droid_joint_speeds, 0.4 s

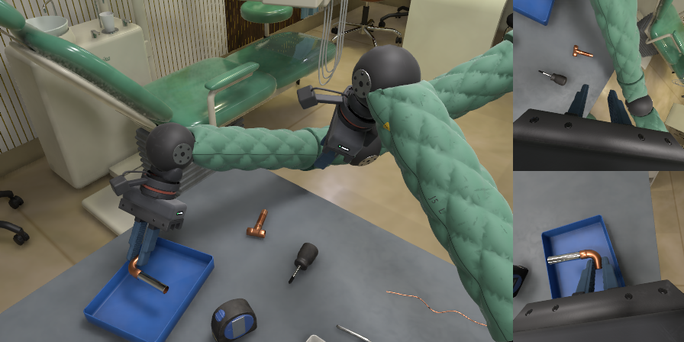R joints 56 10 -28 66 42 -80 155, 1077 -73 66, 43 39 -81, 73 -68 6, 14. L joints 68 24 -56 111 73 -89 -132, 725 -90 223, 18 -47 -87, -51 -79 33, 36. Torso joints 614. Camera 968 490 663, -16 -77 -61, -98 22 -2

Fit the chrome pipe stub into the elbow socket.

[-0.02, 0.00, 0.01, -0.01, 0.01, 0.03, -0.02, 1.00, 0.00, 0.00, 0.00, 0.00, 0.00, 0.00, 0.00, 0.67, 0.000]
